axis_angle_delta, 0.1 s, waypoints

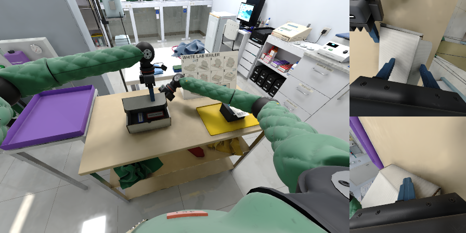R 797 -60 867, -22 79 -58, 0 -59 -81, 0. L 698 -35 1010, -23 0 -97, -97 0 23, 66. Base. Head -14 47. Camera 142 -21 1443, 65 -16 -74, -24 -97 0

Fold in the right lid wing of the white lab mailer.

right position: 0.0 0.0 0.1; rotation: -0.83 -0.55 -0.14 0.2; gripper: 0.0
left position: -1.7 0.0 -3.9; rotation: 0.00 -1.00 0.00 12.5; gripper: 6.5
base: 0.0 0.0 0.0
head: 0.5 -0.2
